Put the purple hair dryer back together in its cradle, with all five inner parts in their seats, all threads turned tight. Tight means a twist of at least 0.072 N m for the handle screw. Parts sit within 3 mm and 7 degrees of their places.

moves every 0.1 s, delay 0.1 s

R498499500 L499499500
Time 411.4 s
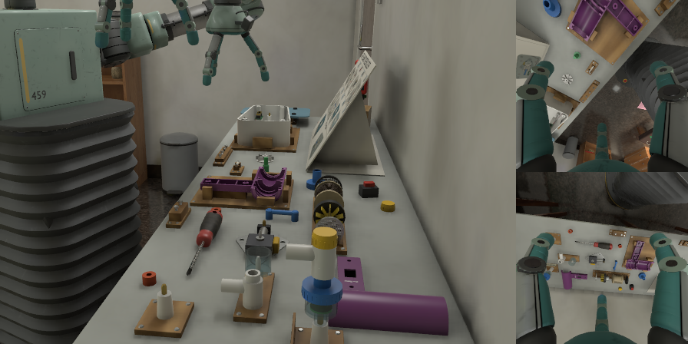C518 R455513460500600500549500587142t500418647i571541647m429541647e400475422 L484538542500600500451500413142t500582647i571459647m429459647e489500609

B500499503
B501498510
B503496521
B505493533
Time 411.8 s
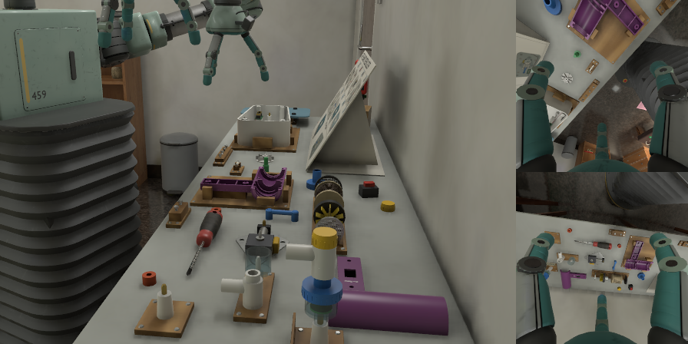C518 R456512461500600500548500588142t500418647i571541647m429541647e401475422 L484538544500600500453500412142t500582647i571459647m429459647e488500610

L499499499 B506491543
B508489552
B509487560
B510486567
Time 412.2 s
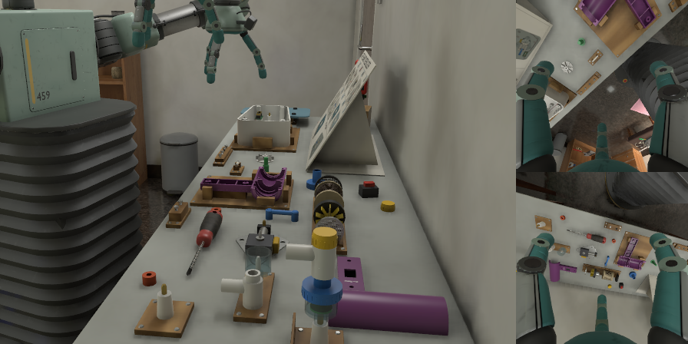C518 R466513468500600500536500593142t500418647i571541647m429541647e415475422 L483538554500600500465500406142t500582647i571459647m429459647e480500619

B510485573
B511484578
B512483581
B513483582
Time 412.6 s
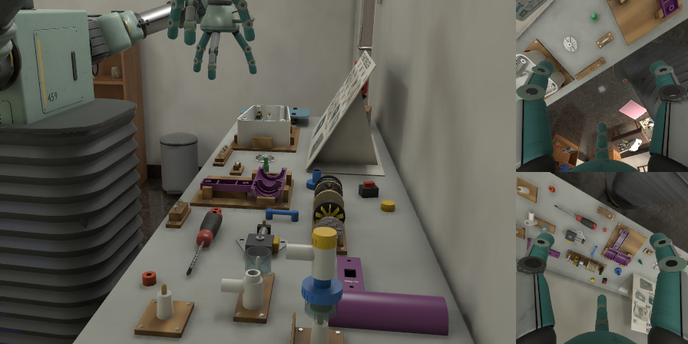C518 R480513483500600500514500599142t500418647i571541647m429541647e439475426 L477538570500600500486500401142t500582647i571459647m429459647e461500632

B512483582
B512483581
B512484578
B511485574
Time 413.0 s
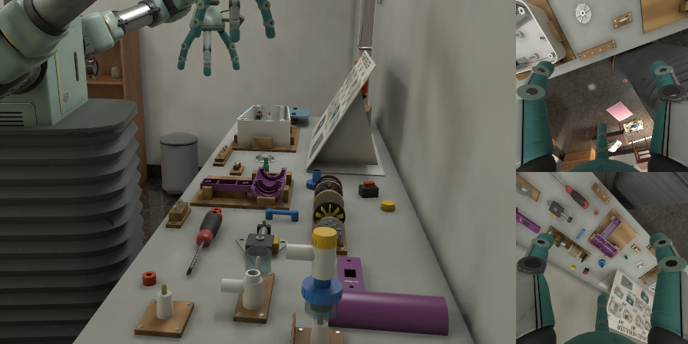C518 R491513501500600500490500600142t500418647i571541647m429541647e464475437 L468538585500600500510500400142t500582647i571459647m429459647e437500642

B510486568
B509487561
B507489552
B506491543
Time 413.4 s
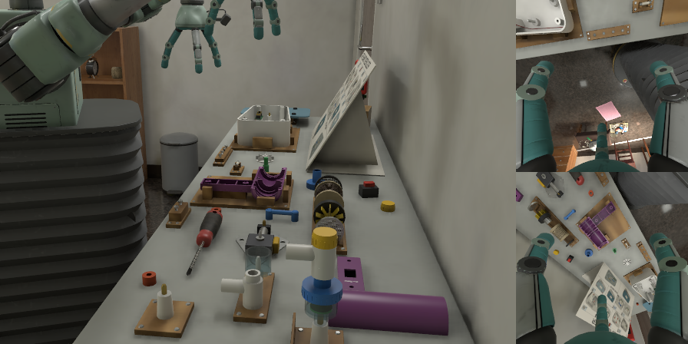C518 R496513518500600500472500596142t500418647i571541647m429541647e484475450 L458538596500600500529500404142t500582647i571459647m429459647e415500646

B505493533
B503495523
B501498512
hold
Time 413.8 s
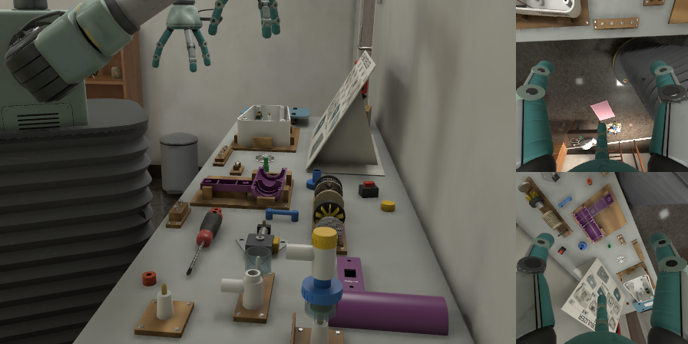C518 R498513526500600500463500593142t500418647i571541647m429541647e492475458 L452538600500600500537500407142t500582647i571459647m429459647e404500646

hold
hold
hold
hold
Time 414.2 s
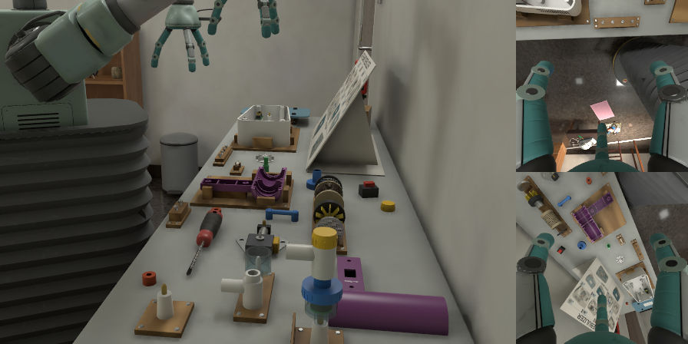C518 R498512526500600500463500593142t500418647i571541647m429541647e493475459 L452538600500600500537500407142t500582647i571459647m429459647e403500646

hold
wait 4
R498498498
R498498497
hold
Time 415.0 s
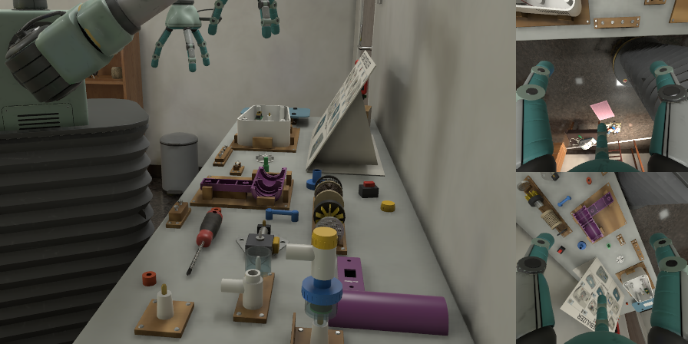C518 R498513526500600500463500593142t500418647i571541647m429541647e493475459 L452538600500600500537500407142t500582647i571459647m429459647e403500646

hold
hold
hold
R507511494500503500500t500508500i493496500m507496500
R516525489500506500500t500512500i490494500m510494500
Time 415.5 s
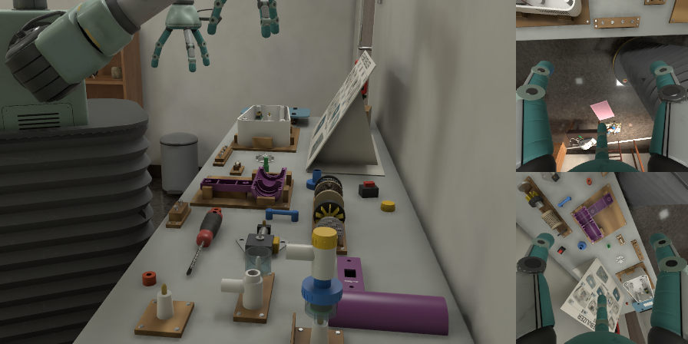C518 R497512526500600500463500593142t500418647i571541647m429541647e493475459 L452538600500600500537500407142t500582647i571459647m429459647e403500646

R526541482500509500500t500511500i490494500m510494500
R533550478500511500500t500509499i491495499m509495499
R536556476500513500500t500506500i491495500m509495500
R536557476500514500500t500505500i491495500m509495500
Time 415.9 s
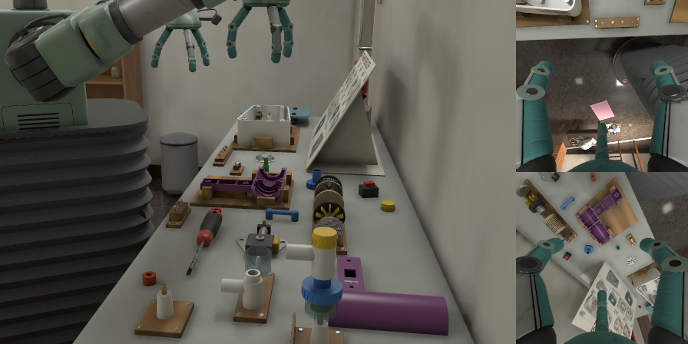C518 R506526520500600500473500596118t500433647i558533647m442533647e497483454 L452538600500600500537500407142t500582647i571459647m429459647e403500646

R536557476500514499500t500505500i490494500m510494500
R536557476500513499500t500507500i490494500m510494500
R536558475500513499500t500508500i490494500m510494500
R537558475500513500500t500508500i490494500m510494500
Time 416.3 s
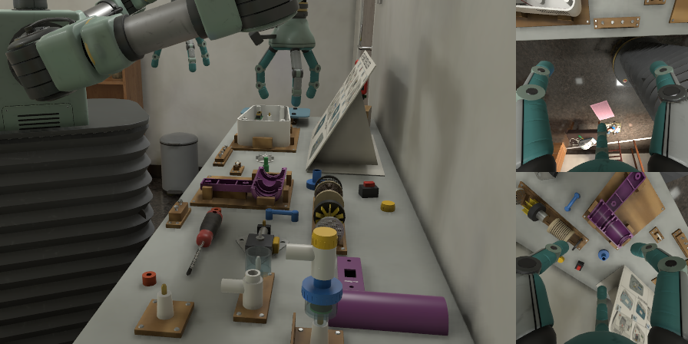C518 R519546513500600500489500599095t500440647i546527647m454527647e501496446 L452538600500600500537500407142t500582647i571459647m429459647e403500646

R537558476500513500500t500508500i490494500m510494500
R536556477500513500500t500508500i490494500m510494500
R531549479500512499500t500509500i489494500m511494500
R524539483500509499500t500511500i489494500m511494500
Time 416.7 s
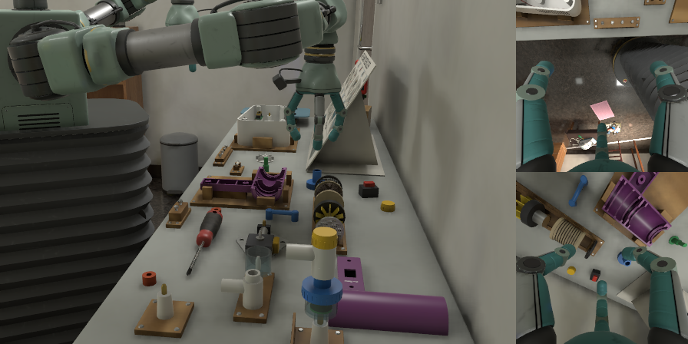C518 R532566505499600500504500600071t500450647i535520647m465520647e504509441 L452538600500600500537500407142t500582647i571459647m429459647e403500646

R514524489500506499500t500512500i489494500m511494500
Rt500512500i489494500m511494500
R501502498t500512500i489494500m511494500
Rt500513500i495497500m505497500
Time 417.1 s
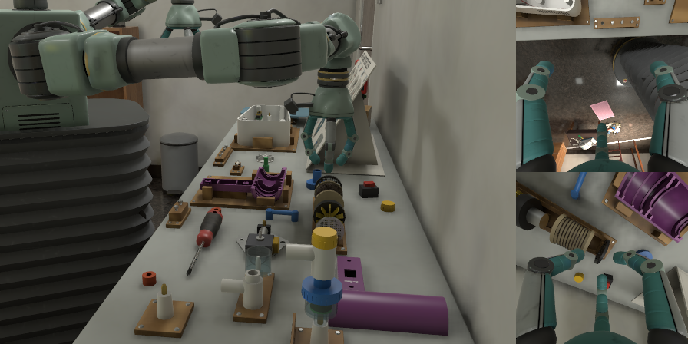C518 R537575501500600500511500599042t500464647i522513647m478513647e504516439 L452538600500600500537500407142t500582647i571459647m429459647e403500646

Rt500513500i495497500m505497500
Rt500513500
Rt500505498i490494496m510494496
R499498500t500503499i499499499m502499499
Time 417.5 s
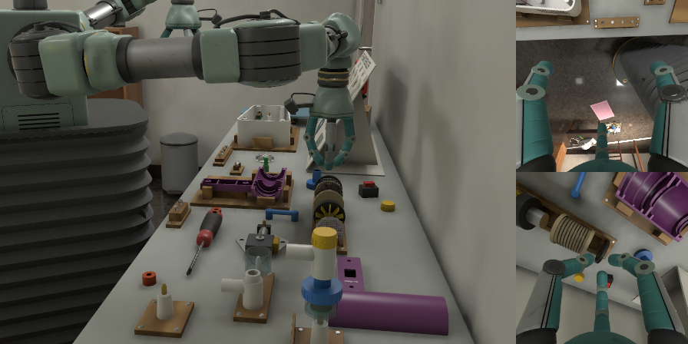C518 R537575501500600500511500599023t500480647i516509647m484509647e504516439 L452538600500600500537500407142t500582647i571459647m429459647e403500646

R499498501t500502500
hold
Rm498501501
hold
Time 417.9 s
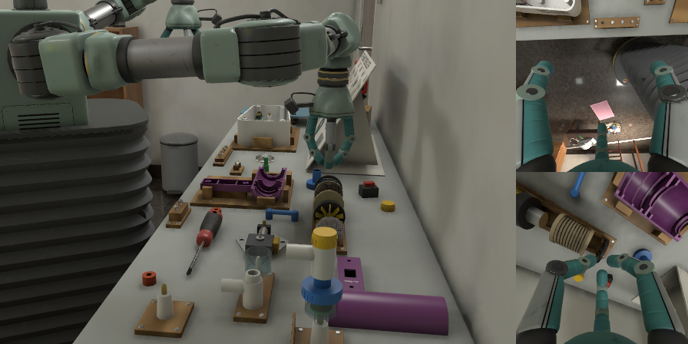C518 R537575502500600500511500599019t500482647i515509646m486508646e504516439 L452538600500600500537500407142t500582647i571459647m429459647e403500646

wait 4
R500510501
R500521502501499500500
R500528502
R500525501
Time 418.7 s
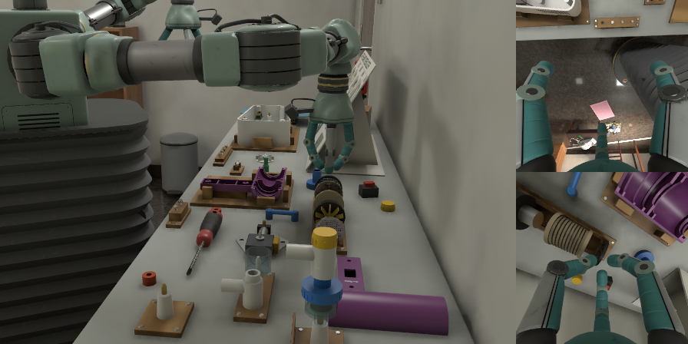C518 R538579502500600500511500599019t500482647i515509646m485509646e504518440 L452538600500600500537500407142t500582647i571459647m429459647e403500646

R500516500
hold
hold
hold
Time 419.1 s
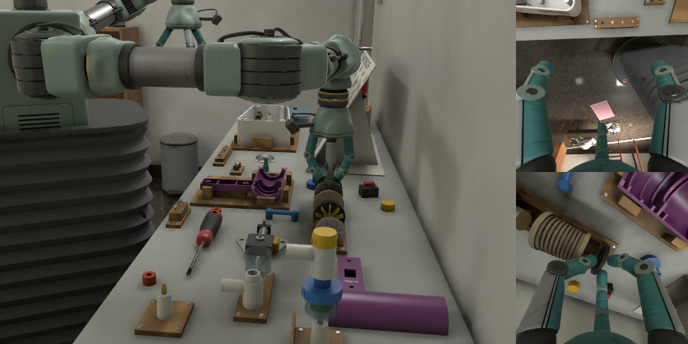C518 R538585502500600500510500599019t500482647i515509646m485509646e504522440 L452538600500600500537500407142t500582647i571459647m429459647e403500646

hold
Rt500505500i497498500m504498500
hold
Rt500505500i497498500m504497500
Rt500505500i496498500m504497500
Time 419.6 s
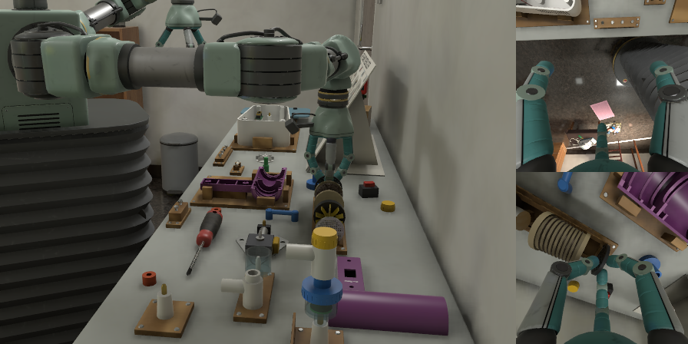C518 R538584502500600500510500599013t500487647i513507646m488507647e504522440 L452538600500600500537500407142t500582647i571459647m429459647e403500646

Rt500505500m504497500
Rt500500499i496498501m500499500
Rt500499499i496497500m500500499
Ri495497500
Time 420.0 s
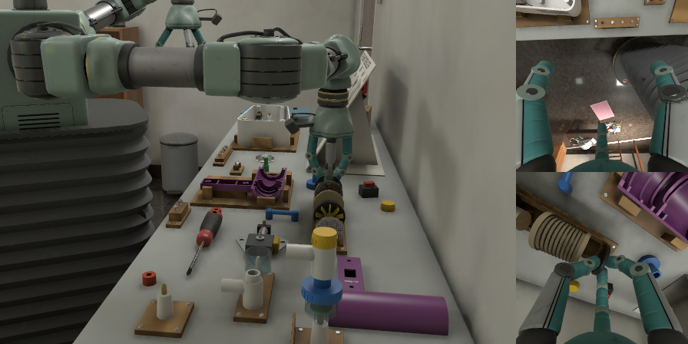C518 R538584502500600500510500599009t500488647i511507647m489506647e504522440 L452538600500600500537500407142t500582647i571459647m429459647e403500646

hold
Rt500507497i493495495m508495496
Rt500514493i487491490m516491491
Rt500518491i482488486m520488487
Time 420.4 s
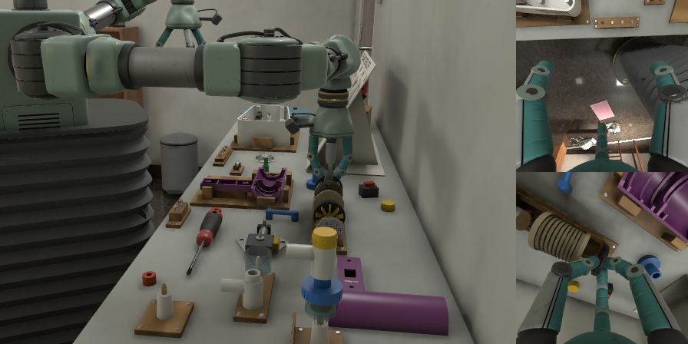C518 R538584502500600500510500599004t500488646i506505646m492505646e504522440 L452538600500600500537500407142t500582647i571459647m429459647e403500646

Rt500517491i484489488m516489489
hold
Ri484488488m514489490
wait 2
R499482499
R499465499i485487488
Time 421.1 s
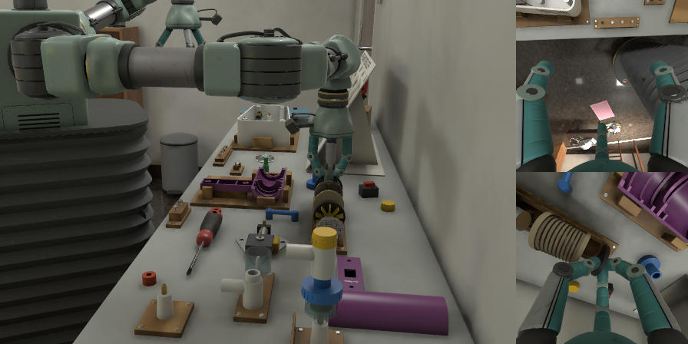C518 R538584502500600500510500599001t500489646i506505646m494505645e504522440 L452538600500600500537500407142t500582647i571459647m429459647e403500646

R499450499
R496447499
R483459499499500500500m513488490
R466476498
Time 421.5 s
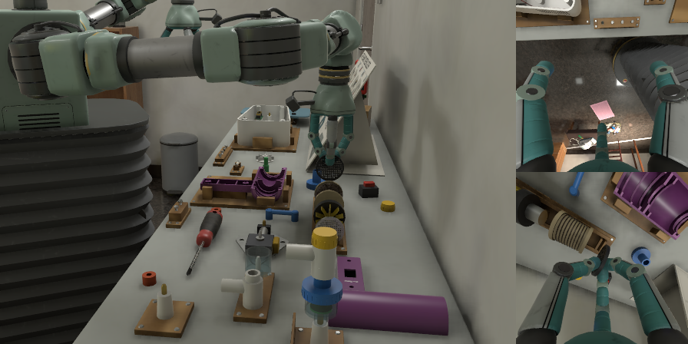C518 R538571502500600501510499599001t500489646i506504646m494505645e504514440 L452538600500600500537500407142t500582647i571459647m429459647e403500646

R446490496498500500500
R433496495498500500500t500516491i486486488
R431499495498500501500
R437503495498500501500
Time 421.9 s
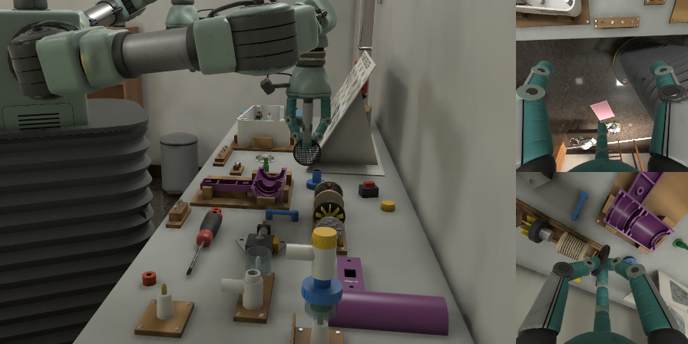C518 R523565501500600499510501599001t500489646i506504646m494504645e502511435 L452538600500600500537500407142t500582647i571459647m429459647e403500646

R457514497
R476526498m512487490
R491533499
R497533499
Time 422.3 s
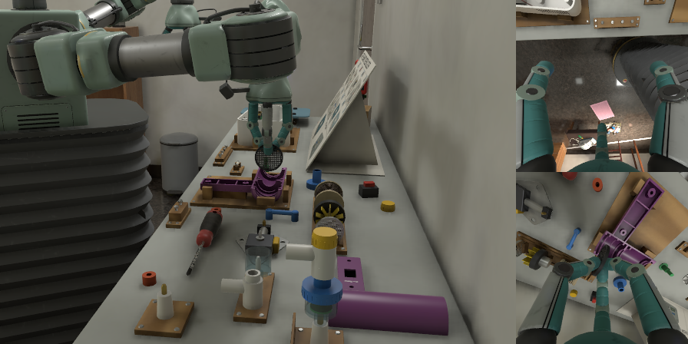C518 R506569500500600497510503599001t500489646i506504646m494504645e502515432 L452538600500600500537500407142t500582647i571459647m429459647e403500646

R499522500i487486489
R499511500
hold
hold
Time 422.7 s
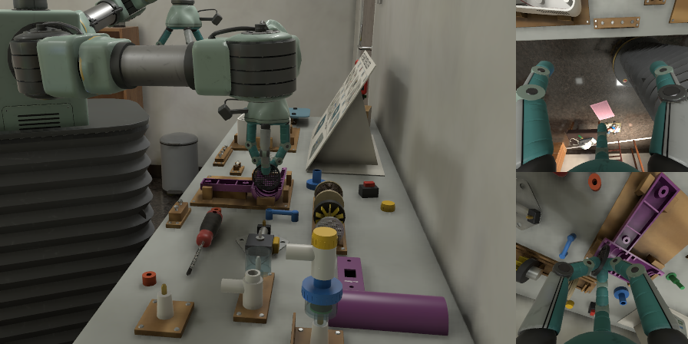C518 R506578500500600497510503599001t500489646i506504646m494504645e502520432 L452538600500600500537500407142t500582647i571459647m429459647e403500646

hold
hold
Ri488486489m511487490
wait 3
Rt500517490m510487491
hold
hold
R499499499500501500500
R500501499500502500500i489486490
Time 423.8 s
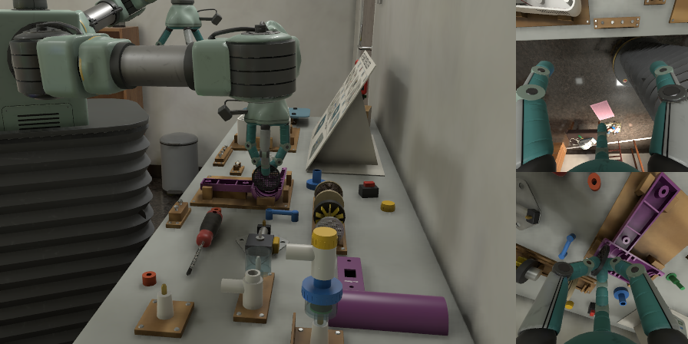C518 R506578500500600497510503599001t500488646i506503645m494504645e502520432 L452538600500600500537500407142t500582647i571459647m429459647e403500646

R500502500
R500503500500502500500
R500503500m509487492
R500503500
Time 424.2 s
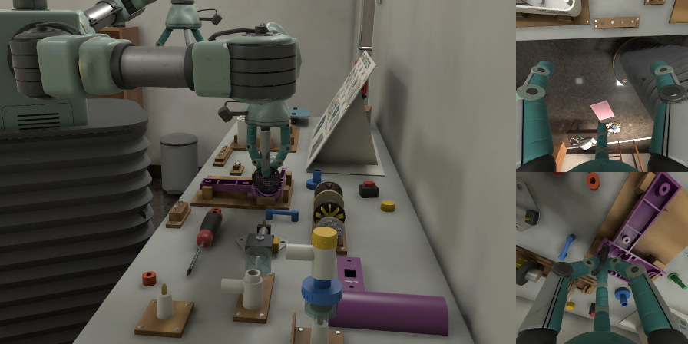C518 R506579500499600497512503599001t500488646i506503645m494504645e502521432 L452538600500600500537500407142t500582647i571459647m429459647e403500646

R499503499
R499503499
R499504499
R499505500t501518490i490486491m508487492
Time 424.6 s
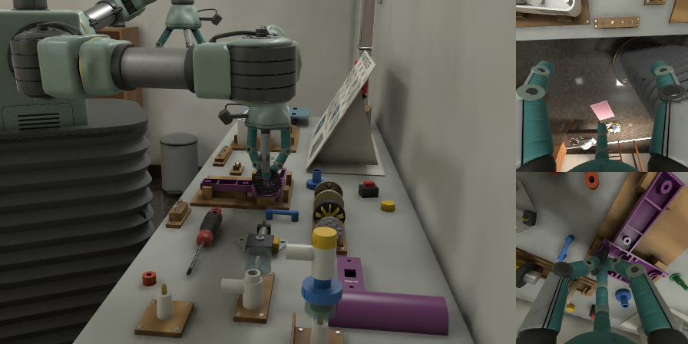C518 R506581500499600497513503599001t500488646i506503645m494503645e502522432 L452538600500600500537500407142t500582647i571459647m429459647e403500646

R499506500
R500506500
R499499499
R500499499
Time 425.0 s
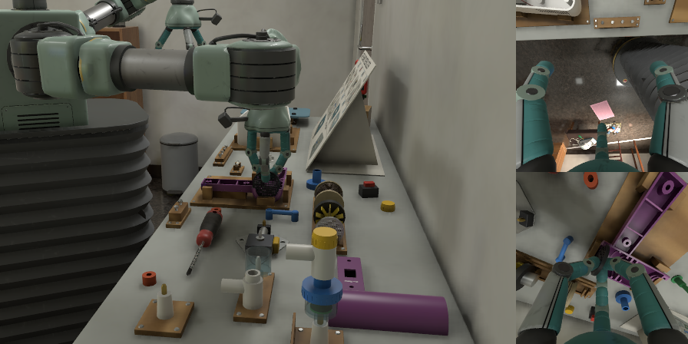C518 R506582500499600497513503599001t500488646i506503645m494503645e502523432 L452538600500600500537500407142t500582647i571459647m429459647e403500646

R500499499
hold
Rt501519489m507486492
hold
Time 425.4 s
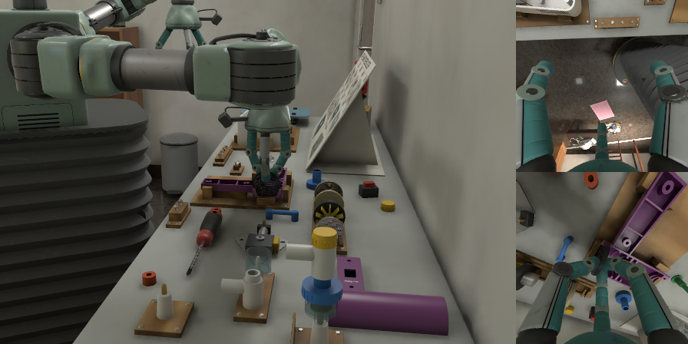C518 R506582500499600497513503599001t500488646i506503646m494503645e502523432 L452538600500600500537500407142t500582647i571459647m429459647e403500646

hold
R501498500
R502497500500499500500
R502499500
R502502499
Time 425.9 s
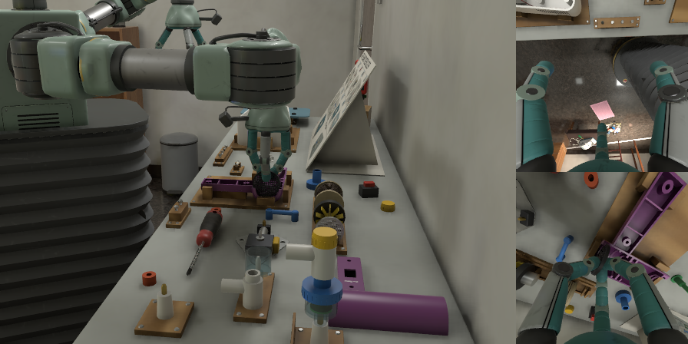C518 R506582500499600497512503599001t500488646i506503646m494503645e502523432 L452538600500600500537500407142t500582647i571459647m429459647e403500646

R501505499501499499500
R500499499500500500500
R499497499500500500500t500516491i482490487m517491488
hold
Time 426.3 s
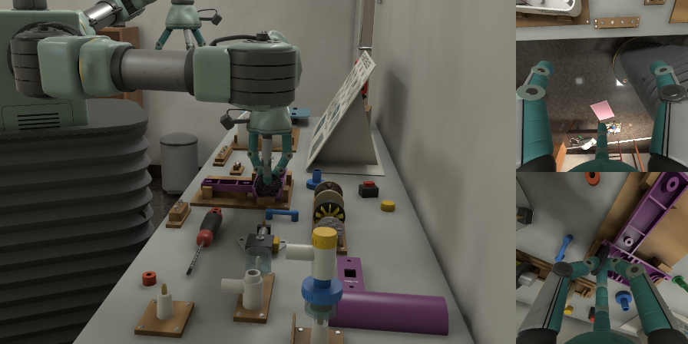C518 R507583500499600497512503599001t500488646i506503646m494503645e502523432 L452538600500600500537500407142t500582647i571459647m429459647e403500646

R498497500
hold
hold
R500499500
R500498500
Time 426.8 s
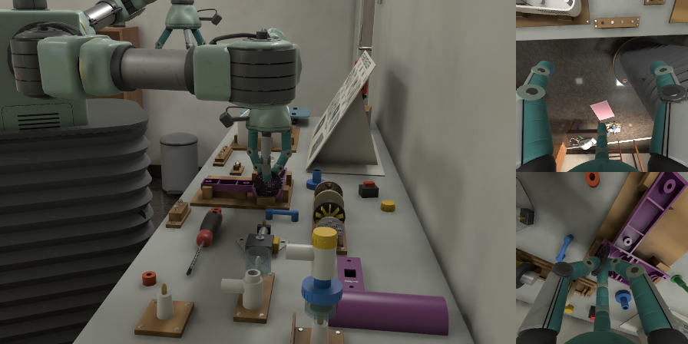C518 R507582500499600497512503599001t500489646i506504645m494504645e502523432 L452538600500600500537500407142t500582647i571459647m429459647e403500646

R499497499
R498498499
R499502499
R499505500
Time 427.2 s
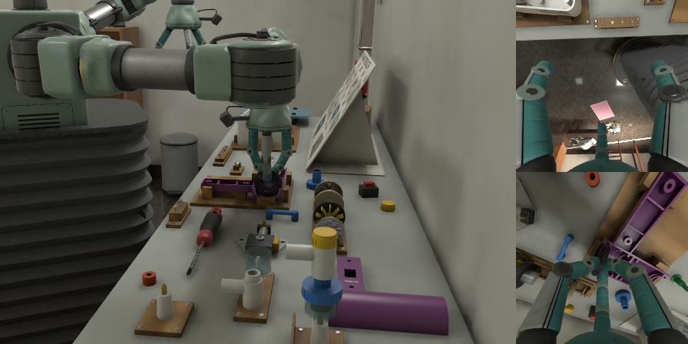C518 R507581500499600497512503599001t500489646i505504645m494504645e502522432 L452538600500600500537500407142t500582647i571459647m429459647e403500646

R499506500
R499505500i483488487
hold
R499501499i483489487
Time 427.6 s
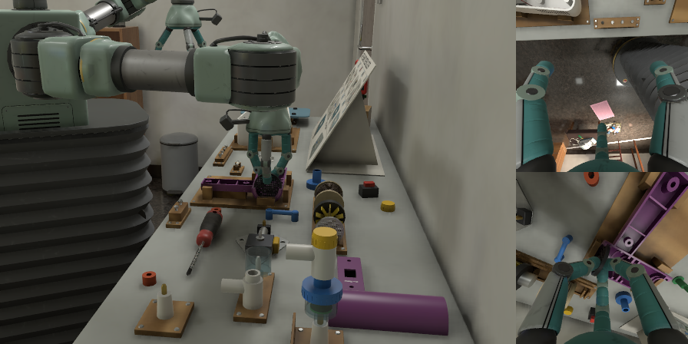C518 R507583500499600497512503599001t500489646i506504645m494504645e502524432 L452538600500600500537500407142t500582647i571459647m429459647e403500646

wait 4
R499499499
hold
hold
Rt500509495i490494493m509494494
Rt500501500i499499500m501499500
Rt500499500i501501500m499501500
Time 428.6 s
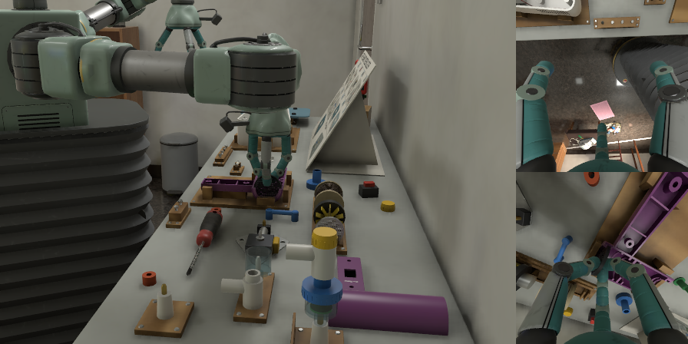C518 R507584500499600497512503599002t500488646i506504646m494505645e502524432 L452538600500600500537500407142t500582647i571459647m429459647e403500646

Rt500498500i502501500m498501500
Rt500497499i503501499m497502499
Ri503501500
Rt500498500i502501500m498501500
Rt500499500i504502500m497501501
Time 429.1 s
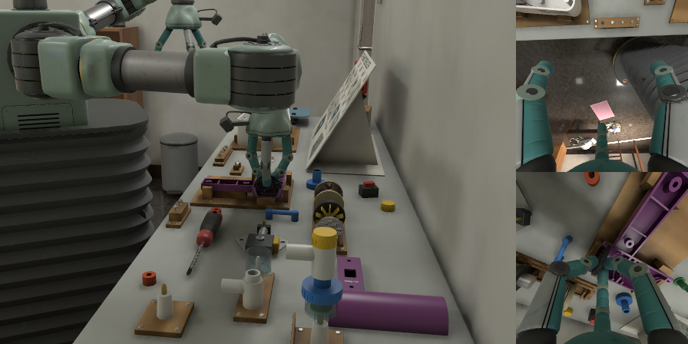C518 R507584500499600497512503599009t500485646i509506646m492506644e502524432 L452538600500600500537500407142t500582647i571459647m429459647e403500646

Ri504502501m496501502
hold
Rm497501501
Ri502500500
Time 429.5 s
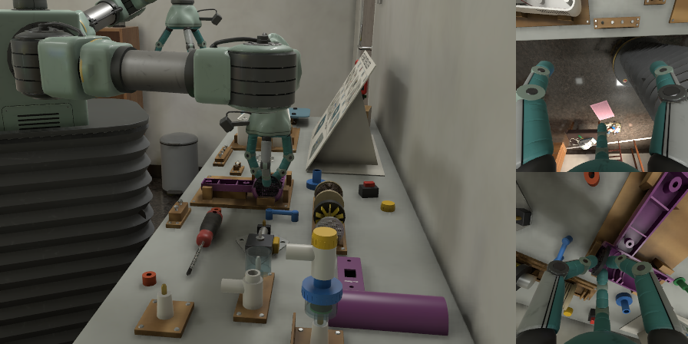C518 R507584500499600497512503599015t500484646i513508646m488508646e502524432 L452538600500600500537500407142t500582647i571459647m429459647e403500646

Ri501500500
Rm499500500
R499498499t500499500i501501500m498501500
R499486499
R499473499
R499467500
